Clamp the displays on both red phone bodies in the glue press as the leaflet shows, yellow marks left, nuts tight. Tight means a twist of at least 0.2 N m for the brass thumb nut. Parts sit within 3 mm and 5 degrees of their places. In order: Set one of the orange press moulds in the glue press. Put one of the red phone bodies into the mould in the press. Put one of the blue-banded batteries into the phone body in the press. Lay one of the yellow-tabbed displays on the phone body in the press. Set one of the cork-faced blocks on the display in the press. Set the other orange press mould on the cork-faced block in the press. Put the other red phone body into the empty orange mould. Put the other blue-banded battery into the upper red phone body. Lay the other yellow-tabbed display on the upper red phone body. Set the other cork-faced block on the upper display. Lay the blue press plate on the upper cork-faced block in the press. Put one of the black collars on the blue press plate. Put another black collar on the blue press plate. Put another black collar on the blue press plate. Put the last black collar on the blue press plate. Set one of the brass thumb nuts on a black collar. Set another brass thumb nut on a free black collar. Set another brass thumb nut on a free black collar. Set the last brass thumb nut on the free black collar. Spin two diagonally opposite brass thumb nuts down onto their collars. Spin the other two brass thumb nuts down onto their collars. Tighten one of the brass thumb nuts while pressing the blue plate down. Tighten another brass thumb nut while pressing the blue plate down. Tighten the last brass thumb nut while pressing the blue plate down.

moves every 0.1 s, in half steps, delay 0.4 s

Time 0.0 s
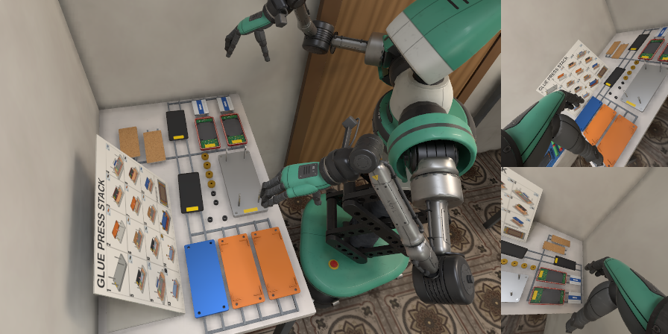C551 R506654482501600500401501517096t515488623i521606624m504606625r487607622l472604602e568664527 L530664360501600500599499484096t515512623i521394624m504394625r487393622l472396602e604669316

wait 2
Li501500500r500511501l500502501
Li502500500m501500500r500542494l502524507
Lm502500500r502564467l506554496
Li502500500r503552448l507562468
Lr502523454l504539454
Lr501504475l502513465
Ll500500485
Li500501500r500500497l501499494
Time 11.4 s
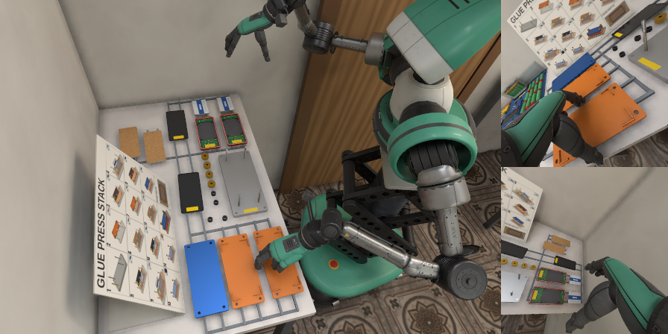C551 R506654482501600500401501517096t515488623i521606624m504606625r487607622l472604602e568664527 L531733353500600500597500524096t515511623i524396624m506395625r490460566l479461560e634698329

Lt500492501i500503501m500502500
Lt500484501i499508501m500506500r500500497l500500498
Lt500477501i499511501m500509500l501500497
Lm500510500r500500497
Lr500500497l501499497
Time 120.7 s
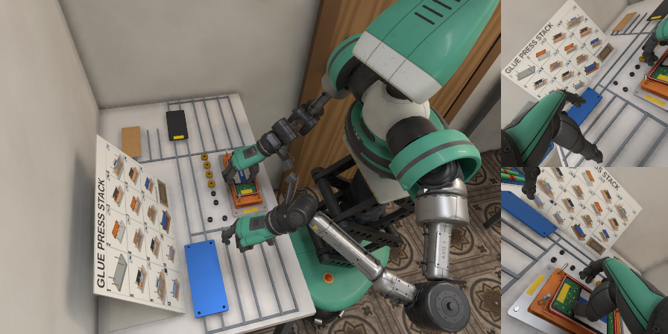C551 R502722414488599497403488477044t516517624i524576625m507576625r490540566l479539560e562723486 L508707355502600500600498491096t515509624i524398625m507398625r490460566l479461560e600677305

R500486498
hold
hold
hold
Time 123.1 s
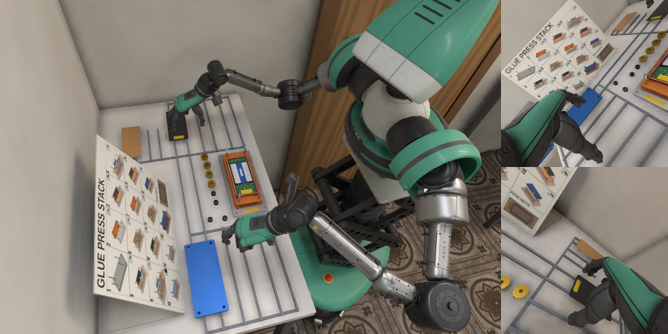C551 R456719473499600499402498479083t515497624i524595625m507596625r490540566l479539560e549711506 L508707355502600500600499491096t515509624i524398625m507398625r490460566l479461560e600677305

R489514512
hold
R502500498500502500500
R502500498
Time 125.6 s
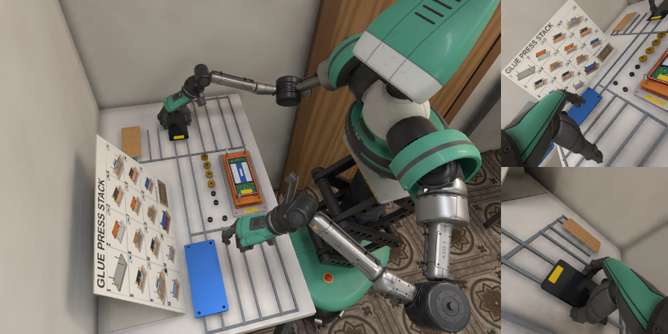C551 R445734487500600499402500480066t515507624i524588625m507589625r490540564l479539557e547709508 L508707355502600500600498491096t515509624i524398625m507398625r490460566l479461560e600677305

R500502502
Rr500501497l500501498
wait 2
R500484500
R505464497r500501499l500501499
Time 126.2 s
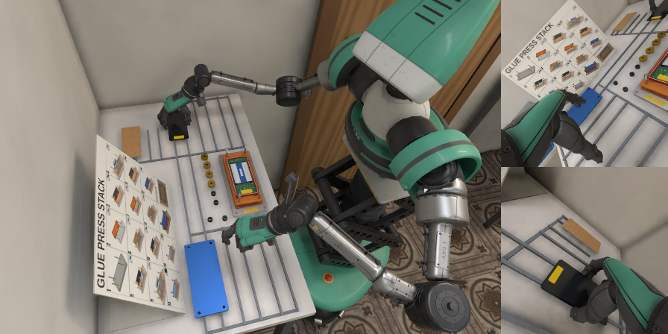C551 R445734487500600499402500480065t515507624i524587625m506587625r490540560l479539554e547709508 L508707355502600500600498491096t515509624i524398625m507398625r490460566l479461560e600677305

R516444483
R531440467
R549444449t500513499m500494499r499501499
R562452435500498500500
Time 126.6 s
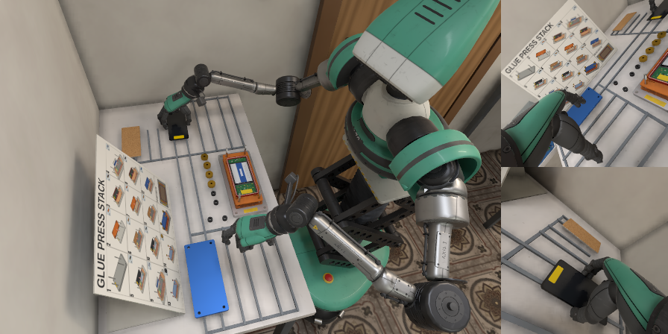C551 R445733487500600499402500480065t515507624i524587625m506587625r490541557l479540552e547709509 L508707355502600500600498491096t515509624i524398625m507398625r490460566l479461560e600677305

R567456428
R569460428
R572464427500498498500
R572470425
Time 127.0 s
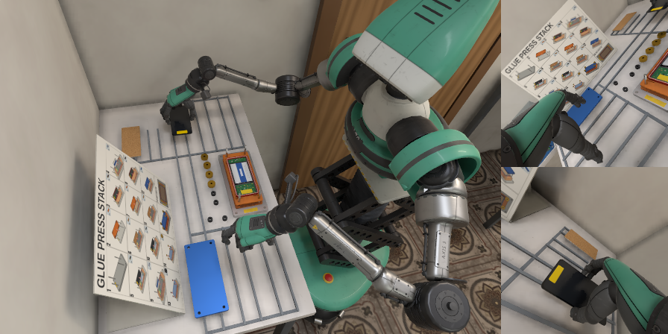C551 R451721480500600499402500480065t515507624i524587625m506587625r490542556l478541551e547708509 L508707355502600500600498491096t515509624i524398625m507398625r490460566l479461560e600677305

R572480423
R573490421498498500500
R575496421
R575498421
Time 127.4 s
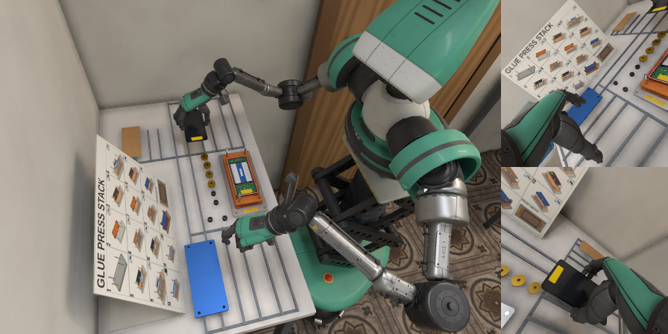C551 R465713465500600500402500479065t515507624i524587625m506587625r490542556l478541551e550712506 L508707355502600500600498491096t515509624i524398625m507398625r490460566l479461560e600677305

R574500423500498498500
R574500423
R572498423500498500500
R570502426
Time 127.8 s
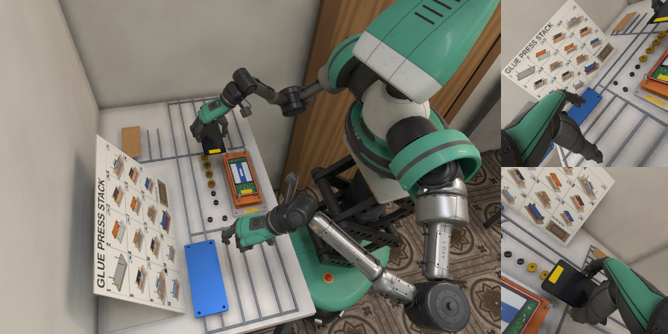C551 R481710448499600499402499478065t515507624i524587625m506587625r490542556l478541551e552715501 L508707355502600500600498491096t515509624i524398625m507398625r490460566l479461560e600677305

R554518441
R536536462
R518544483
R505540497
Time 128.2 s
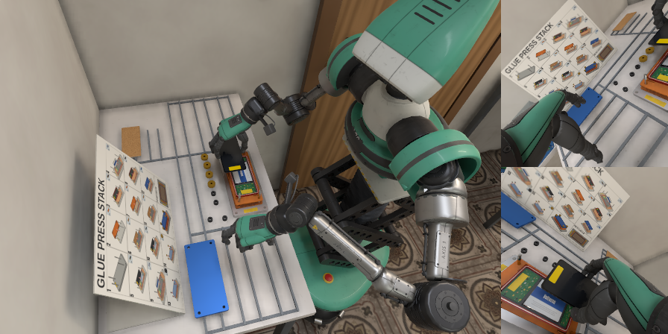C551 R496710432499600500403499477065t515507624i524587625m506587625r490542556l478541551e553718492 L508707355502600500600498491096t515509624i524398625m507398625r490460566l479461560e600677305

R500522500
R500506500
hold
hold
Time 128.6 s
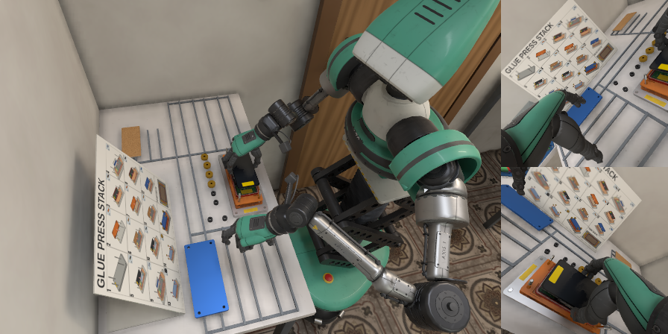C551 R505717423499600500403499477065t515507624i524587625m506587625r490542556l478541551e557721490 L508707355502600500600498491096t515509624i524398625m507398625r490460566l479461560e600677305

R500508500502500500500
R498516498506502501500
R498516498
R500512500
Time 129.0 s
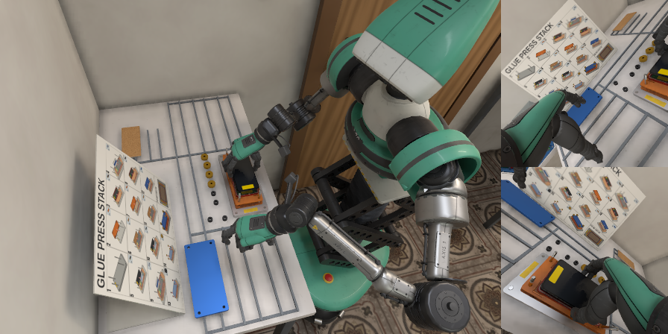C551 R505720423500600500403500477065t515507624i524587625m506587625r490542556l478541551e558721491 L508707355502600500600498491096t515509624i524398625m507398625r490460566l479461560e600677305

hold
hold
R500500500
hold
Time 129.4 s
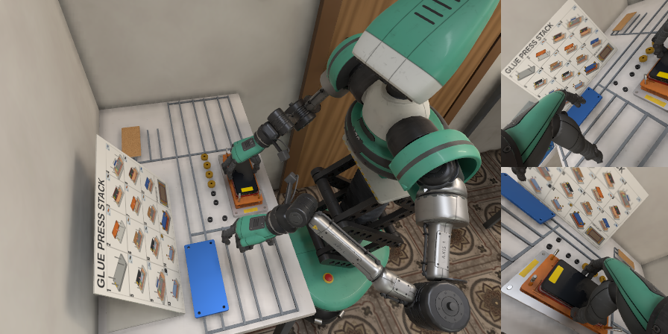C551 R505722423499600503403500478065t515507624i524587625m506587625r490542556l478541551e559721491 L508707355502600500600498491096t515509624i524398625m507398625r490460566l479461560e600677305

Rt500510500i499495500m501495499
Rt500503500i500498500m500498500
Rt500499500i500501500m500501500
Rt500499500i500501500
Rt500498500i500502500m500502500
Rt500498500i500503500m500503500
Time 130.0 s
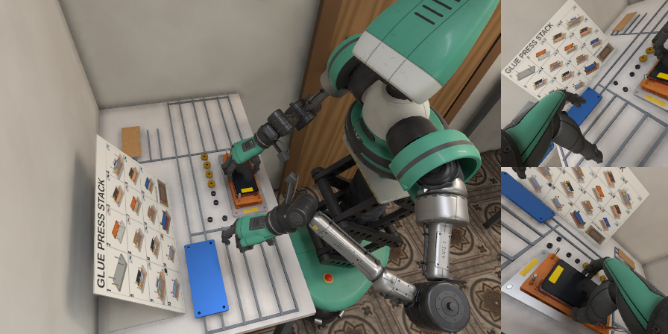C551 R505723423499600502403500478066t515507624i524587625m507588625r490542556l478541551e559722491 L508707355502600500600498491096t515509624i524398625m507398625r490460566l479461560e600677305

Rt500495500i500505500m500504500r500499501l500499501
Rt500496500i500503500m500503500r501497503l500499504
Rt500498500i500501500m500501500r500498506l500499503
Rl501499506
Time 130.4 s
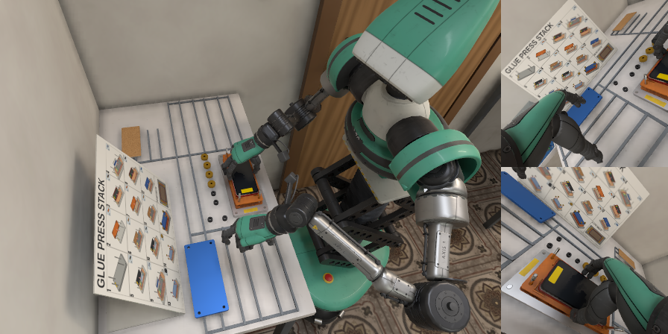C551 R505723423499600502403500478070t515505624i524589625m506589625r490542556l478541551e559722491 L508707355502600500600498491096t515509624i524398625m507398625r490460566l479461560e600677305

Rr500500503l501499504
Rr500500502l501499504
Rr500500502l500500502
Rr500500502
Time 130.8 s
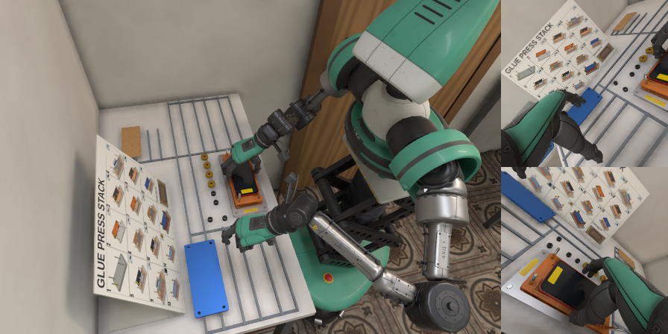C551 R505723423499600502403500478077t515501624i524593625m506593625r490540559l478540554e559722491 L508707355502600500600498491096t515509624i524398625m507398625r490460566l479461560e600677305

Rr500500502l500500501
R500498500r500500502
R500486500
R500472500
R500456500
R500448500
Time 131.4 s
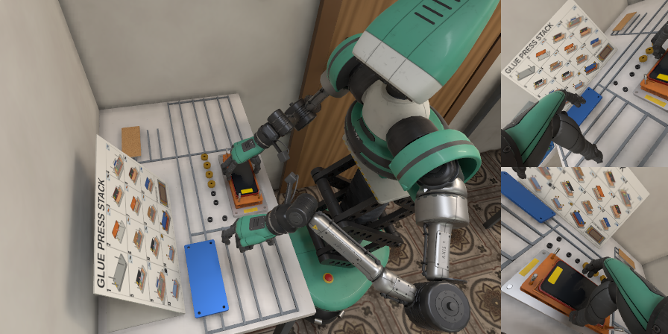C551 R505723423499600502403500478077t514501624i524593625m506592625r490540564l478539559e559722491 L508707355502600500600498491096t515509624i524398625m507398625r490460566l479461560e600677305

R500452500
R502466500
R502482500
hold
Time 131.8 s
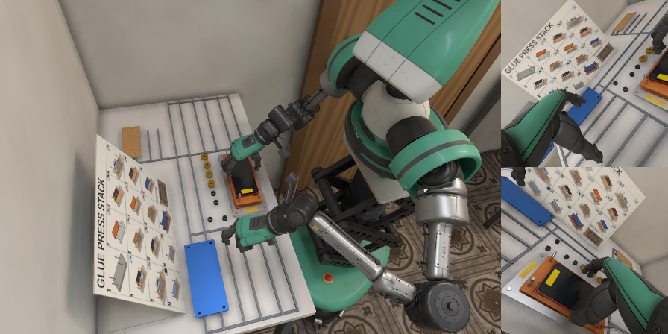C551 R505718423499600502403500478076t514501624i524593625m506592625r490540566l478539560e557721489 L508707355502600500600498491096t515509624i524398625m507398625r490460566l479461560e600677305

hold
hold
B503500500
B510500500
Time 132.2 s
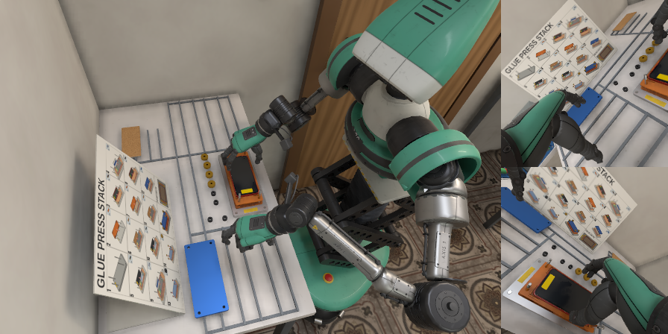C551 R505710423499600502403500478076t514501624i524593625m506592625r490540566l478539560e553719485 L508707355502600500600498491096t515509624i524398625m507398625r490460566l479461560e600677305

B519500500
B527500501
B530500501
B527500501
B520500500
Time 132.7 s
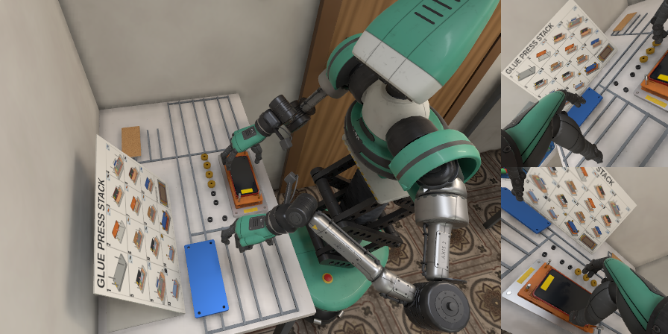C551 R504710422499600502403499478076t514501624i524593625m506592625r490540566l478539560e551719485 L507707355501600500600499491096t515509624i524398625m507398625r490460566l479461560e599677305

B511500500
hold
hold
hold
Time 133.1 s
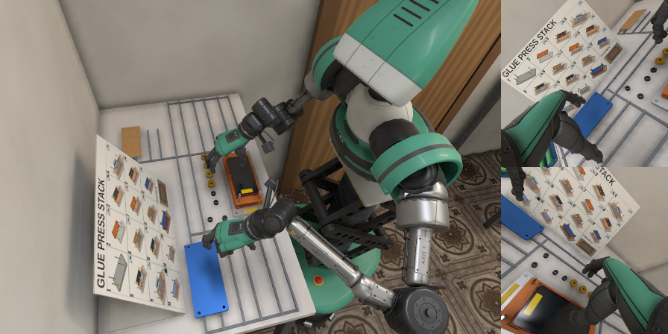C551 R491711419500600503403500477076t514501624i524593625m506592625r490540566l478539560e540719482 L495708352502600500600498491096t515509624i524398625m507398625r490460566l479461560e588677302

hold
hold
R484500509
R466500518
